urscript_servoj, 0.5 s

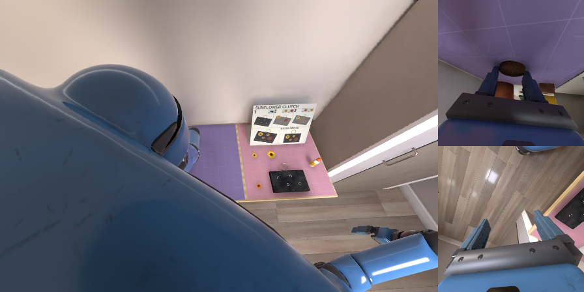R joints 26 18 94 0 -112 -26, 488 -416 236, 0 0 -100, 0 100 0, 94. L joints 51 21 37 -51 -52 97, 276 673 22, -31 59 -74, -88 -47 -1, 50. Torso joints 845. Base. Head 45 60. Camera 77 47 954, 35 35 -87, 71 -71 0
servoj([0.4557, 0.3114, 1.6409, -0.0002, -1.9527, -0.4557]) # right
rq_move(0) # right
servoj([0.8893, 0.3752, 0.6481, -0.8895, -0.9083, 1.7005]) # left
rq_move(118) # left
set_torso([0.845])
set_base([0.000, 0.000, 0.0000])
set_head([0.7866, 1.0460])

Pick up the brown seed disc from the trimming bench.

servoj([0.4570, 0.3109, 1.6415, 0.0005, -1.9526, -0.4568]) # right
servoj([0.8918, 0.2876, 0.8968, -0.8049, -1.0100, 1.5474]) # left
rq_move(145) # left
set_base([0.000, 0.000, -0.0002])
